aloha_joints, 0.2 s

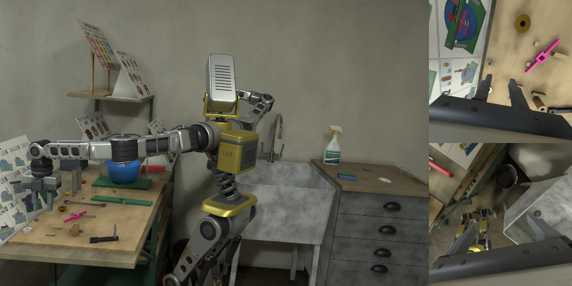R joints 3 115 22 116 -57 99 -147, 308 -349 298, 0 0 -100, 0 -100 0, 110. L joints 73 91 -81 68 -87 83 -76, 323 648 74, 0 -1 -100, -80 -60 1, 37. Torso joints 414. Base. Camera -757 1244 580, 54 -82 -20, -82 -56 9
[1.277, 1.580, -1.407, 1.184, -1.512, 1.456, -1.333, 0.33, 0.046, 2.002, 0.384, 2.027, -0.988, 1.732, -2.562, 1.00, 0.414, 0.000, 0.000, 0.000]

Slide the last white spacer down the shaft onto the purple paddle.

[1.244, 1.523, -1.412, 0.947, -1.484, 1.424, -1.517, 0.33, 0.045, 2.003, 0.384, 2.027, -0.988, 1.732, -2.563, 1.00, 0.414, 0.000, 0.000, 0.000]
